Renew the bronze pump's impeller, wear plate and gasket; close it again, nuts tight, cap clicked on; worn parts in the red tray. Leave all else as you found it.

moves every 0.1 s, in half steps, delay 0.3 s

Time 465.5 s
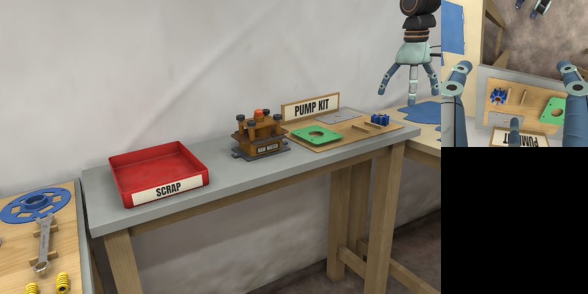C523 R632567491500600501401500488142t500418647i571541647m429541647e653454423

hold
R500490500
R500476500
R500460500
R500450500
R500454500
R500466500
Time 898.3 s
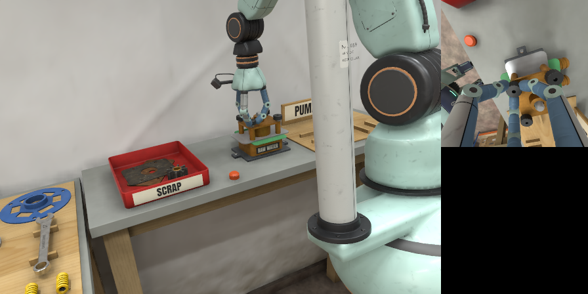C523 R516572479501600500550500586019t500482645i514508646m484508646e555451428

R498502500500620498500
R498502500502622500500
R498500500502618500500
R498500500500608498500
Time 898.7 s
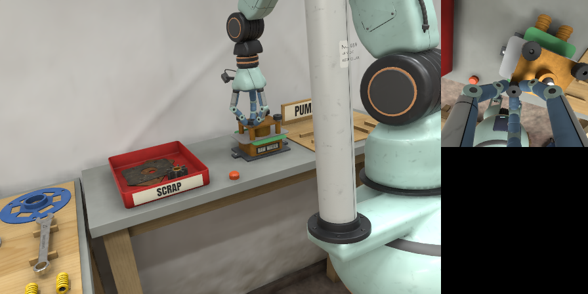C523 R516572479501600500599500514019t500482645i514509646m484508646e555451428

R498502502500566498500i478486485m522487486
R498502502500526500500
hold
hold
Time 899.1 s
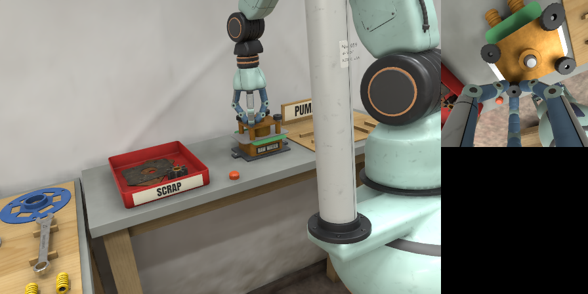C523 R516572479500600500579499439019t500482645i514509646m484508646e555451428

R498500502500496500500t500513494i483490490m517489490
R498500502500488500500t500504498i494496497m506496497
R498502502500468500500t500499500i501500500m499500500
R498502500500442500500t500497500i503501500m498502500
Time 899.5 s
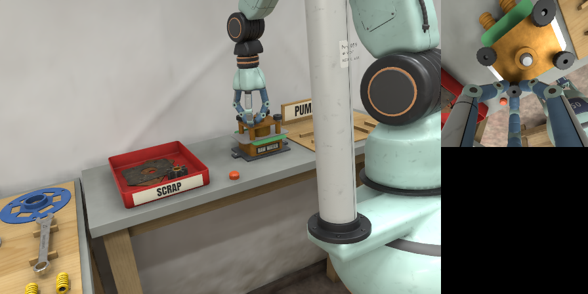C523 R516572479500600499576500435019t500482645i514508646m484509646e555451428

R498502500500414502500t500496500i503501500m498502500
R498500500500392502500
R500500500500384502500t500499500m499501500
R500500500500380502500i502501500m498501500
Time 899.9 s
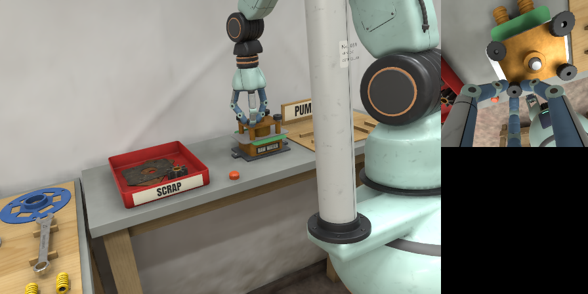C523 R516572479500600500593499463024t500480645i516511646m482510647e555451428

R500500500500378500500t500499501i503501500
R500500500500380500500t500498501
R500500500500380502500m499501500
R500500502500380502500
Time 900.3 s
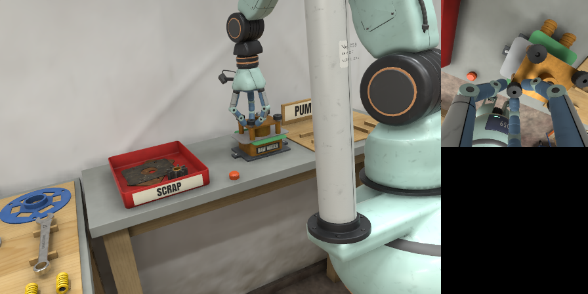C523 R516572479500600500588500547028t500478645i518511646m480511647e555451428

R500500500500380500500t500499500
R500500500500380500500
R500500500498382500500
R502500500498384500500
